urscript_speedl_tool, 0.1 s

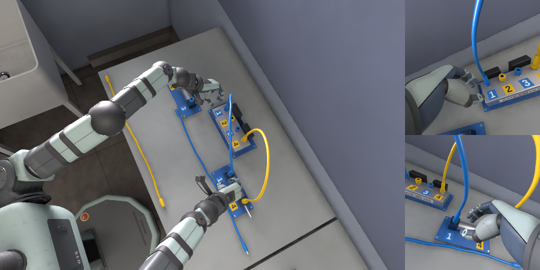R 124 890 120, -8 91 41, 98 0 19, 25, tips 13 20 104, 20 58 105, 5 58 106, -8 34 55. L 91 896 430, 27 91 -31, -77 1 -64, 25, tips 13 -21 105, 20 -58 105, 5 -58 105, -9 -34 55. Base. Camera 1009, 4 95 31, 100 -5 0

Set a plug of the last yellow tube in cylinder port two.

speedl(in_tool([-0.041, -0.176, -0.025, 0.00, 0.00, 0.00]), a=5) # right
rq_move(178) # right
set_thumb([0.000, 0.000, 0.000]) # right
set_index([0.000, 0.000, 0.000]) # right
set_middle([0.000, 0.000, 0.000]) # right
set_ring([0.000, 0.000, 0.000]) # right
speedl(in_tool([-0.039, 0.183, -0.028, 0.00, 0.00, 0.00]), a=5) # left
rq_move(178) # left
set_thumb([0.000, 0.000, 0.000]) # left
set_index([0.000, 0.000, 0.000]) # left
set_middle([0.000, 0.000, 0.000]) # left
set_ring([0.000, 0.000, 0.000]) # left
set_base([0.000, 0.000, 0.00])
